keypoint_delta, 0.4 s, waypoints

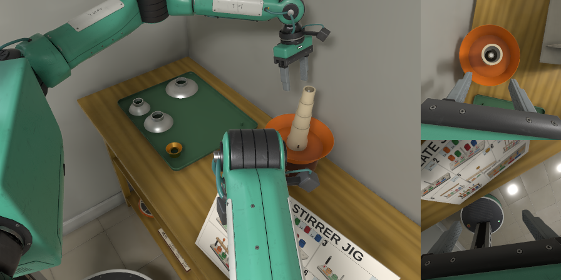R 48 525 288, 0 100 0, 29 0 -96, 110. L 239 553 795, 19 96 -20, -78 2 -63, 67. Camera 878, -1 71 71, 100 2 0

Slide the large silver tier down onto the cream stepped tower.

R500500502499499499499499499 L428542576512496489508496494
